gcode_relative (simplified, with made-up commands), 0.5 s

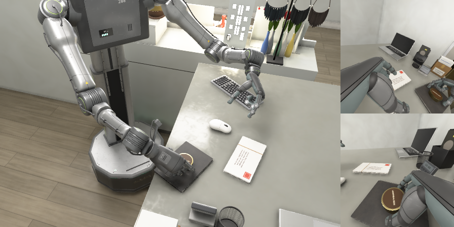R 805 1 32, -19 52 -83, 94 34 0, 60, tips 18 3 148, 18 109 149, 7 52 86, -12 49 75, -25 47 68. L 754 314 162, 14 -78 -62, -99 -17 0, 63, tips 18 -1 148, 18 -111 149, 8 -52 88, -12 -48 78, -25 -47 71. Camera 1367 -369 944, -64 35 -69, 48 88 1

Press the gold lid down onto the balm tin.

T1 G91 G1 X1.6 Y-19.6 Z38.6 A1.3 B0.4 C-0.1 S62.7
T1 M100 (thumb) 0.0 -1.4 0.1
T1 M100 (index) 0.0 2.1 0.0
T1 M100 (middle) 0.0 -0.1 1.4
T1 M100 (ring) 0.2 -0.7 3.5
T1 M100 (little) 0.1 -0.2 2.2
